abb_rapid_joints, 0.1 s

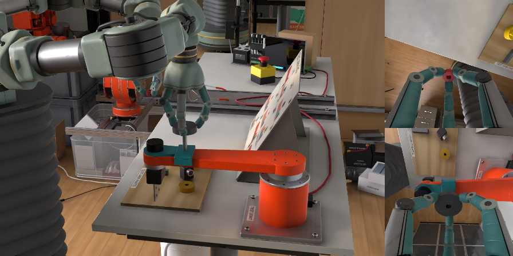R joints 129 72 -125 118 -113 107 -95, 387 -398 235, 0 -1 -100, 23 -97 1, 50, tips 0 -32 146, 26 16 147, -30 19 147. L joints 99 8 -107 68 -104 94 -61, 579 20 169, 0 0 -100, 0 -100 0, 21, tips 0 18 146, 16 -9 146, -16 -9 147. Torso joints 371. Base. Camera -361 -1359 723, 58 72 -38, 78 -63 -1
T_ROB_R: MoveAbsJ [129.1,72.2,-124.5,118.1,-113.4,106.7,-95.3], vmax, fine, tool0;
T_ROB_R: g_MoveTo 49.7;
T_ROB_R: Set_thumb [0.0,-32.3,146.1];
T_ROB_R: Set_index [26.2,16.0,146.7];
T_ROB_R: Set_middle [-30.1,18.9,146.6];
T_ROB_L: MoveAbsJ [98.9,7.6,-107.3,67.9,-103.8,94.0,-60.7], vmax, fine, tool0;
T_ROB_L: g_MoveTo 20.9;
T_ROB_L: Set_thumb [0.0,18.1,146.2];
T_ROB_L: Set_index [16.1,-9.3,146.3];
T_ROB_L: Set_middle [-16.2,-9.2,146.6];
Set_torso [370.6];
Set_base [0.0,0.0,0.0];

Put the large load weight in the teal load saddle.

T_ROB_R: MoveAbsJ [125.7,72.9,-121.8,118.4,-114.8,106.8,-95.0], vmax, fine, tool0;
T_ROB_R: g_MoveTo 34.9;
T_ROB_R: Set_thumb [0.0,-19.3,141.6];
T_ROB_R: Set_index [9.2,6.1,140.3];
T_ROB_R: Set_middle [-11.4,9.0,140.4];
T_ROB_L: MoveAbsJ [98.9,7.7,-107.3,68.0,-103.8,94.0,-60.6], vmax, fine, tool0;
T_ROB_L: g_MoveTo 6.1;
T_ROB_L: Set_thumb [0.0,10.1,142.6];
T_ROB_L: Set_index [6.5,-3.7,141.3];
T_ROB_L: Set_middle [-7.1,-3.3,141.4];
